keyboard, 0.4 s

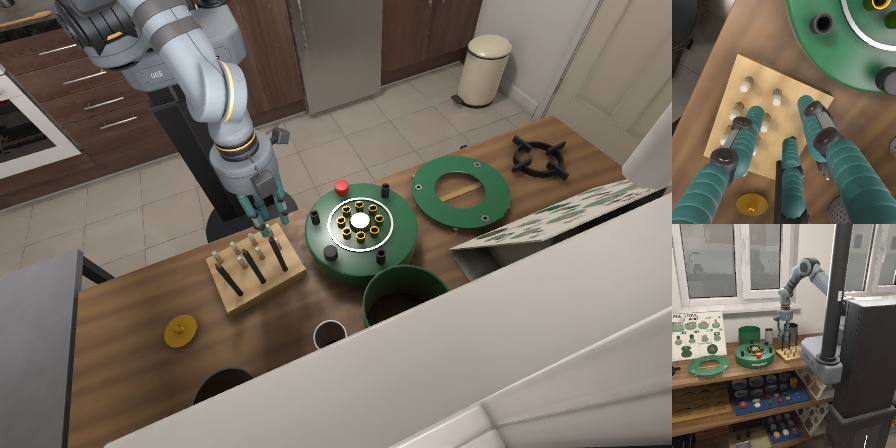R -183 541 397, 0 100 -1, 99 0 13, 39. Base. Camera 687, -7 82 57, 100 9 0

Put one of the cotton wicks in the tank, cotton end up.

> a7 f38 w1 q3
